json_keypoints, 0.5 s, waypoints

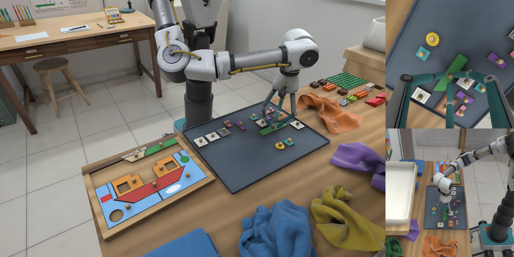R 495 24 761, 0 0 -100, -100 -5 0, 22, tips 0 -18 199, 15 9 199, -15 9 199. Base. Camera 912 -582 1288, -66 39 -64, 52 86 -1
{"arm": {"points": [495.4, 24.3, 881.3, 516.1, 25.3, 761.2, 474.1, 23.2, 761.3], "thumb": [0.0, -17.6, 199.4], "index": [15.3, 9.0, 199.4], "middle": [-14.5, 8.6, 199.2]}, "base": [0.0, 0.0, 0.000]}

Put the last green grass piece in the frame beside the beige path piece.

{"arm": {"points": [495.3, 23.5, 865.0, 508.3, 24.2, 745.0, 481.6, 22.8, 745.1], "thumb": [0.0, -9.5, 199.4], "index": [8.9, 4.7, 199.4], "middle": [-8.6, 5.3, 199.2]}, "base": [0.0, 0.2, 0.000]}
